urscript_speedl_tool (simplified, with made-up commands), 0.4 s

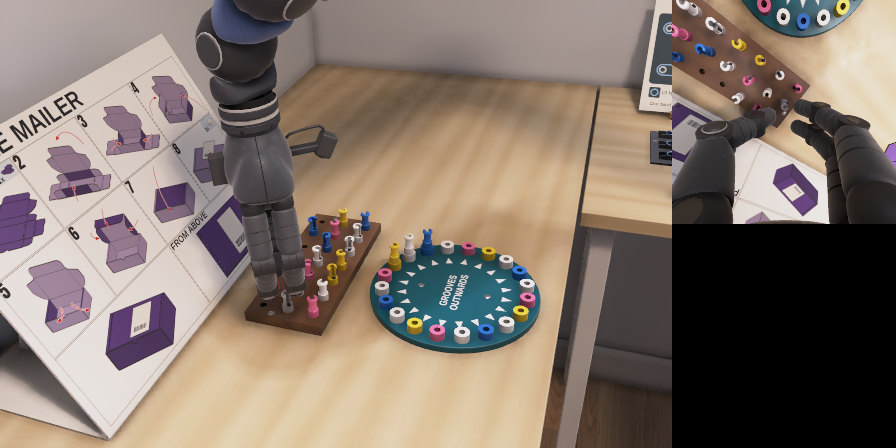R -90 471 656, 6 100 -4, 21 -5 -98, 20, tips 0 -22 176, 15 21 178, -15 20 178. Base. Camera 538, -3 53 85, 100 5 0

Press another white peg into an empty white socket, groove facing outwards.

speedl(in_tool([-0.004, 0.001, 0.012, 0.00, 0.00, 0.00]), a=5)
rq_move(221)
set_thumb([0.000, 0.000, 0.000])
set_index([0.000, 0.000, 0.000])
set_middle([0.000, 0.000, 0.000])
set_base([0.000, 0.000, 0.000])
